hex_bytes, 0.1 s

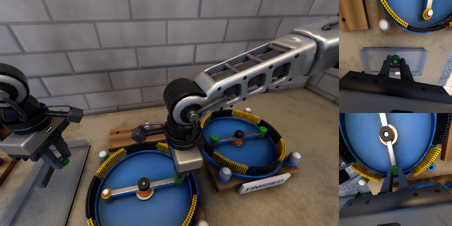R 25 341 193, 0 100 -1, -23 1 97, 15. L -277 322 215, 0 100 0, -5 0 -100, 24. Base. Camera 446, 0 63 78, 100 0 0

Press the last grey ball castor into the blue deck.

8298FA7D28027FF708A2E800800800800800800FFF800800800
